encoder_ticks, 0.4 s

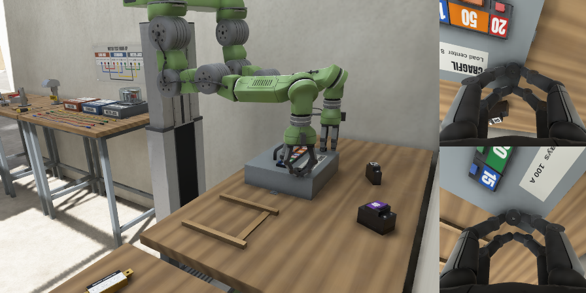R joints -1 2 83 8 37 -113 6, 568 -186 88, 0 0 -100, 84 54 1, 20, tips 18 -17 147, 18 19 147, -18 7 143, -18 -6 143. L joints -14 11 56 35 45 -128 -19, 577 78 89, 0 0 -100, -20 98 0, 21, tips 19 18 146, 18 -19 147, -18 -7 143, -18 7 142. Torso joints 801. Base. Camera 907 -1057 485, -56 76 -32, 81 58 -4
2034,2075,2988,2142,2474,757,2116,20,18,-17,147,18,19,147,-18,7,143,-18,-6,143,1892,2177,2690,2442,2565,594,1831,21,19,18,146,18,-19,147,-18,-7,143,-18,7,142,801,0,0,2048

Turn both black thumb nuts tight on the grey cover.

2037,2028,3093,2058,2454,793,2715,6,18,-7,143,18,4,141,-18,5,141,-18,-5,142,1872,2209,2580,2565,2622,513,1295,6,18,9,143,18,-5,142,-18,-4,142,-18,5,142,798,0,0,2048
